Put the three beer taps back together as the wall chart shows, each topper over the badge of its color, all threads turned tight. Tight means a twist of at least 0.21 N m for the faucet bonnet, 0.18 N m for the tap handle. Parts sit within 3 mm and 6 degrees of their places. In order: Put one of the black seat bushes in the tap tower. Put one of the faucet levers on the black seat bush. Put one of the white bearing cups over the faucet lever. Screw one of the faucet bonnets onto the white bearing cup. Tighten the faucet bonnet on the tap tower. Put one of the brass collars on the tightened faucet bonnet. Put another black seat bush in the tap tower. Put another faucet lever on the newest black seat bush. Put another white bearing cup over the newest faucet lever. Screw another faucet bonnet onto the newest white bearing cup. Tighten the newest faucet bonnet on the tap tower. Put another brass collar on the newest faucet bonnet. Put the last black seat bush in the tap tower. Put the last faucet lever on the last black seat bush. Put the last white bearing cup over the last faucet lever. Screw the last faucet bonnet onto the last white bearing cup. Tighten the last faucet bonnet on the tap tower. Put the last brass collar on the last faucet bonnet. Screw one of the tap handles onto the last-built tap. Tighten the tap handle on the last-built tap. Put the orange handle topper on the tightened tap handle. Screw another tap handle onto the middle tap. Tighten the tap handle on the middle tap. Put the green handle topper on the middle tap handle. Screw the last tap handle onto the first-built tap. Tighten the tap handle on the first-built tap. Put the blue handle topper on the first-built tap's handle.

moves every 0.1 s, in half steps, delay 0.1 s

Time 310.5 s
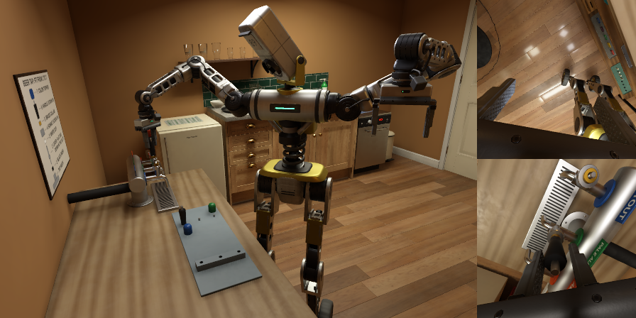C520 R394598575500600500472500404034e448518616 L602559445500600500409500541110e653517494

R500500500500382500500
R500500500500382500500
R500500500500384500500
R500500500500384500500e499526515
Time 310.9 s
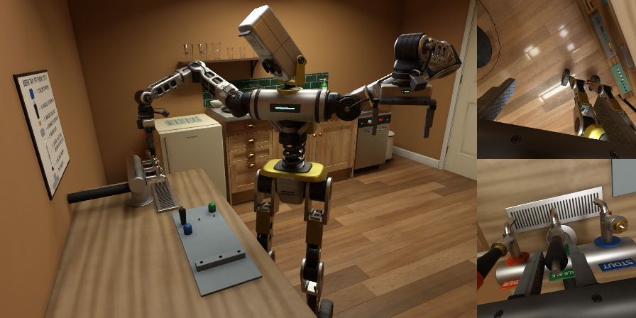C520 R394598575500600500557500418034e448523619 L602560445500600500409500541110e653517494

R500500500500382500500
R500500500500382500500
R500500500500382500500
R500500500500382500500
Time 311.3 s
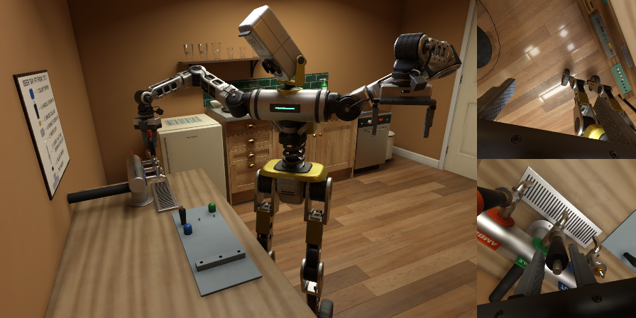C520 R394598575500600500600500494034e448528621 L602560445500600500409500541110e653517494

R500500500500384500500e499520508
R500500500500384500500
R501500498500382500500
R500500500500382500500
